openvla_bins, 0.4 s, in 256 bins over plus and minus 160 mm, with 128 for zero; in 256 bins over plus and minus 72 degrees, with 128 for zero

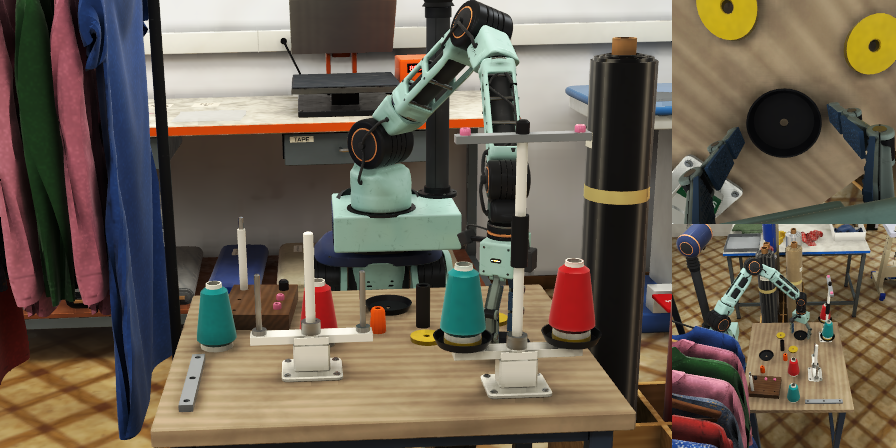R 290 196 1693, 2 96 27, 48 -24 84, 110. Base. Camera 656, -2 -97 -26

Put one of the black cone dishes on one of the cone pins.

128 128 128 128 128 128 161 128 128 128
